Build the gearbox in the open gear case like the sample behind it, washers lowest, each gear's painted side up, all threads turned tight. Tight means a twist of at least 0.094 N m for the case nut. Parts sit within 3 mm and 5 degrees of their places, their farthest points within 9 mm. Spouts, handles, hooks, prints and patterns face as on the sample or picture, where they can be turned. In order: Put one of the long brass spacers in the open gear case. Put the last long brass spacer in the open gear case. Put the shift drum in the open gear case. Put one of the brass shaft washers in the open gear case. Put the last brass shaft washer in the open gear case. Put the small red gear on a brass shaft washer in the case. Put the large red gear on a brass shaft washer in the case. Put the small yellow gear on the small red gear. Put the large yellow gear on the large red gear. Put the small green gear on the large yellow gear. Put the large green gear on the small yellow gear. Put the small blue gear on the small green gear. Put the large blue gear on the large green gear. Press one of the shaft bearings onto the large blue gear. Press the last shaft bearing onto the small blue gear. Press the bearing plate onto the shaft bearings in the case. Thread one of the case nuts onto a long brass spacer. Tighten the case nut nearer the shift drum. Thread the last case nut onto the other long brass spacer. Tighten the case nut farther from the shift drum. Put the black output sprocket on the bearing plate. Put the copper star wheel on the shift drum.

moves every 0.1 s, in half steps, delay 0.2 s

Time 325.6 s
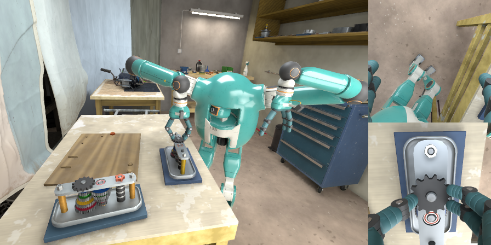C521 R500591445500600502597499524038t500474645i512529646m488529646e442522491 L599568430500600500410500457126t500575645i512426647m488426647e672526436

R500498500t500497500
R500492500498500500500
R500488500t500501500
R500484500498500500500
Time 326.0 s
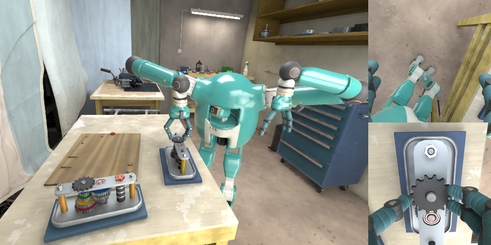C521 R500591445500600502597499524046t500467645i512531647m488530647e442521491 L599568430500600500410500457126t500575645i512426647m488426647e672526436

R500486500
hold
hold
R500500500
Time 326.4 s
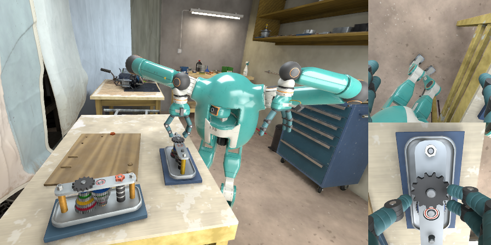C521 R500588445500600500597500524045t500468645i512531647m488530647e442521492 L599568430500600500410500457126t500575645i512426647m488426647e672526436

hold
R496498504t500506500i500493500m500493500
R484490510t500511500i500488500m500488500
R468488519t500511500i500488500m500488500
R449498531t500511500i500493500m500494500
R433512540t500504501i500495500m500494500
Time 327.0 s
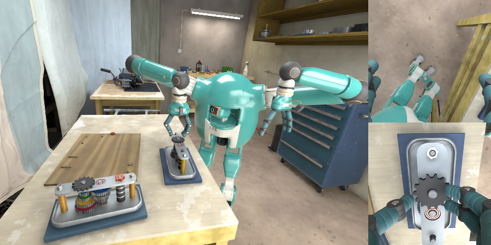C521 R498587446500600500597500524030t500475645i512523647m488523647e440520496 L599568430500600500410500457126t500575645i512426647m488426647e672526436

R421520546500502500500t500501500i500499500m500499500
R413524550t500503499i500496499m500495499
R411526552t500502500i500498500m500498500
R413526550500500502500t500503499i500497499m500497499
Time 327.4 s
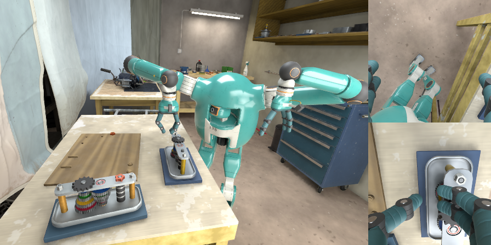C521 R483589455501600500597499524018t500481645i512517647m488517647e433524514 L599568430500600500410500457126t500575645i512426647m488426647e672526436

R413526550t500507497i500495498m500494498
R413526552t500500501i500500501m500501500
R413526552500502500500t500498501i500501501m500502501
R413526550
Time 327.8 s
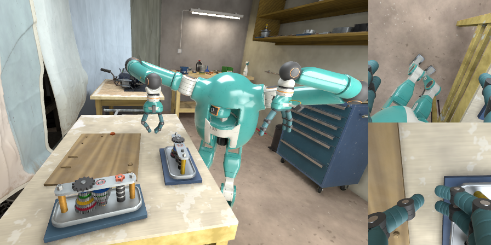C521 R464595467500600500597500523008t500487644i512513645m488512646e431526536 L599568430500600500410500457126t500575645i512426647m488426647e672526436

R413526550
R413526550e514508566
R413526550
R413526550500502502500
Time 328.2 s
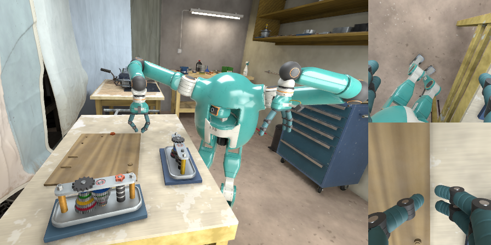C521 R445600478501600500597499523014t500484645i512515647m488515647e434527552 L599568430500600500410500457126t500575645i512426647m488426647e672526436

R411526552
R413526550
R415526550e511504528
R417524548
